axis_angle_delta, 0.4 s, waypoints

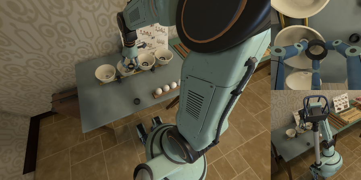R 443 52 177, -1 0 -100, -89 46 1, 41, tips 0 -27 146, 25 15 146, -25 15 146. Base. Head -22 62. Camera 36 186 625, 44 -18 -88, -38 -93 0

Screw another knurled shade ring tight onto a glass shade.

position: 3.9 2.1 -5.1; rotation: 0.02 -0.02 1.00 23.6; gripper: 2.7; thumb: 0.0 1.4 -0.5; index: -1.7 -1.0 -0.7; middle: 1.8 -1.0 -0.7
base: 0.0 0.0 0.0
